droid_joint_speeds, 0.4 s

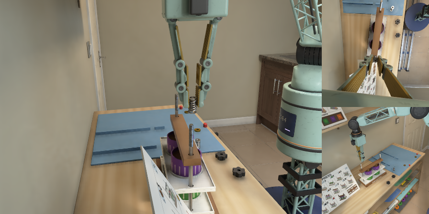R joints -37 45 61 -1 75 133, 795 567 323, -1 -2 -100, -99 10 1, 18. Torso joints 155. Camera 957 1107 486, -16 -93 -32, -98 17 -3

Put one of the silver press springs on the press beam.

[-0.03, 0.07, -0.11, 0.00, 0.04, 0.02, 0.94, 0.000]
